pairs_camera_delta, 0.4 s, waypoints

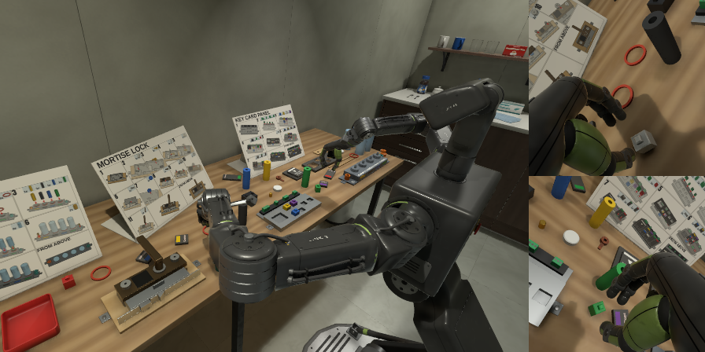R 271 -41 1188, -7 87 49, -71 -39 59, 27, tips 14 26 124, 24 68 125, 6 68 125, -10 40 66, -21 39 59. L -153 180 913, -6 86 50, 30 50 -81, 34, tips 15 -23 124, 24 -71 125, 6 -72 125, -10 -40 66, -22 -39 60. Base. Camera 703, 7 -86 -50

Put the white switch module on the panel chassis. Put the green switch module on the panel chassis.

R: position x=-6 y=+23 z=+49 rotation rx=-1.2 ry=+20.2 rz=+11.4 grip=+18 thumb thumb_x=+1 thumb_y=-9 thumb_z=+0 index index_x=+0 index_y=+9 index_z=+0 middle middle_x=+0 middle_y=+9 middle_z=+0 ring ring_x=+0 ring_y=+0 ring_z=+0 little little_x=+0 little_y=+0 little_z=+0 | L: position x=+0 y=+0 z=+0 grip=+1 thumb thumb_x=+0 thumb_y=+0 thumb_z=+0 index index_x=+0 index_y=+0 index_z=+0 middle middle_x=+0 middle_y=+0 middle_z=+0 ring ring_x=+0 ring_y=+0 ring_z=+0 little little_x=+0 little_y=+0 little_z=+0
